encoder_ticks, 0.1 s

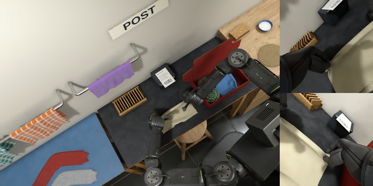R joints 93 11 -119 98 56 -65 111, 497 19 19, -13 7 -99, 98 -15 -14, 0, tips 13 40 101, 18 50 105, 3 48 104, -11 45 102, -23 46 92. L joints 72 54 -92 101 58 -52 43, 538 213 19, -15 -1 -99, -96 24 14, 0, tips 16 -40 101, 19 -51 106, 3 -47 104, -11 -44 102, -23 -45 92. Torso joints 668. Base. Camera 138 340 1502, 38 -10 -92, -67 -72 -19
3105,2177,692,3165,2691,1306,3312,0,13,40,101,18,50,105,3,48,104,-11,45,102,-23,46,92,2870,2664,1004,3195,2711,1458,2543,0,16,-40,101,19,-51,106,3,-47,104,-11,-44,102,-23,-45,92,668,0,0,2048

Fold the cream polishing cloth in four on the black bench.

3105,2178,692,3163,2691,1307,3309,0,15,53,95,17,37,100,3,44,102,-11,45,102,-23,46,92,2870,2662,1004,3193,2711,1458,2542,0,15,-54,94,17,-37,101,3,-43,103,-11,-44,102,-23,-46,92,668,0,0,2048
